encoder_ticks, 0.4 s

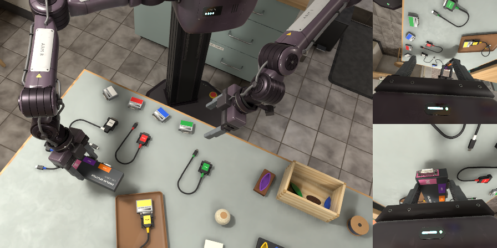R joints 100 81 -106 74 -70 23 35, 493 -514 915, 26 32 -91, -78 62 0, 66. L joints 122 4 -118 77 -33 51 78, 500 -147 1070, -18 -50 -85, 94 -35 0, 88. Torso joints 701. Camera 926 -417 1895, -45 21 -87, 26 96 10
3184,2967,843,2895,1248,2310,2451,66,3431,2093,706,2919,1676,2625,2941,88,701

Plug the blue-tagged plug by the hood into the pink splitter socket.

3186,2999,904,3132,1235,2255,2563,56,3399,2071,709,2916,1682,2588,2943,88,701
